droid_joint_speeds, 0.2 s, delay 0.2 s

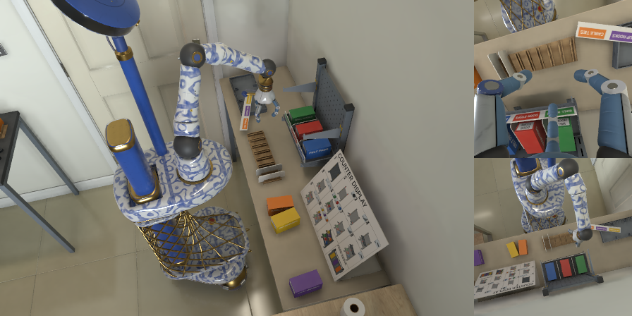R joints -65 30 -54 107 28 62 -43, 434 160 1017, -9 -2 -100, 75 66 -9, 76, tips 0 -46 147, 40 23 146, -40 23 147. Torso joints 577. Base. Camera 56 -964 2217, 12 60 -79, 95 -29 -8

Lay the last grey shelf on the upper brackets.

[0.04, 0.13, 0.38, -0.05, 0.05, -0.21, -0.46, 0.46, 0.000, 0.000, 0.000, 0.000, 0.000, 0.000, 0.000, 0.000, 0.000, 0.000, 0.000, 0.000, 0.00]
